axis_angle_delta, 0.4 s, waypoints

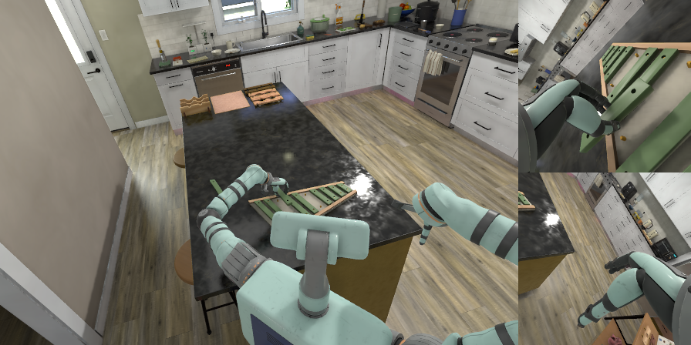R 378 -155 342, 0 0 -100, 98 -20 0, 81, tips 13 -10 103, 18 89 104, 3 90 105. L 537 455 65, 10 -5 -99, -89 44 -11, 21, tips 13 -20 105, 18 -54 106, 3 -54 106. Base. Camera -252 -161 976, 58 54 -61, 61 -78 -12

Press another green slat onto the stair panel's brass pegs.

right position: 0.0 0.0 0.0; rotation: 0.99 0.12 0.04 0.1
left position: 5.2 -8.1 0.0; rotation: -0.09 -0.09 0.99 5.1; gripper: 0.7; thumb: 0.1 -1.2 -0.3; index: 0.0 0.8 -0.2; middle: 0.1 0.4 -0.2
base: 0.0 0.0 0.0
